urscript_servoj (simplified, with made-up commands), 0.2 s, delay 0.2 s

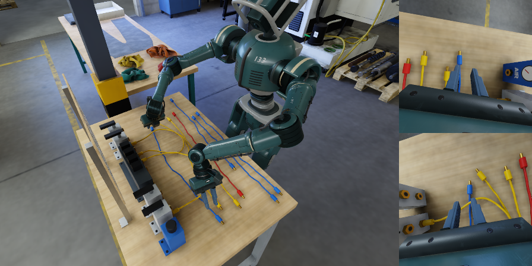R joints 72 24 -84 73 -126 105 -43, 540 -228 80, 2 -50 -87, -100 0 -2, 25. L joints 94 33 -121 80 -106 82 -44, 542 311 81, 9 50 -86, 99 -12 3, 25. Torso joints 473. Base. Camera 796 648 870, -38 -60 -70, -83 55 -2
right: servoj([1.2502, 0.4188, -1.4650, 1.2758, -2.2014, 1.8411, -0.7431])
right: rq_move(198)
left: servoj([1.6447, 0.5675, -2.1175, 1.4040, -1.8425, 1.4225, -0.7659])
left: rq_move(198)
set_torso([0.473])
set_base([0.000, 0.000, 0.0000])

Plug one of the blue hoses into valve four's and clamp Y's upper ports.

right: servoj([1.2180, 0.4065, -1.4461, 1.1709, -2.1625, 1.8565, -0.6407])
left: servoj([1.5872, 0.5317, -2.1030, 1.2923, -1.7721, 1.4663, -0.6805])
set_base([0.000, 0.000, -0.0001])
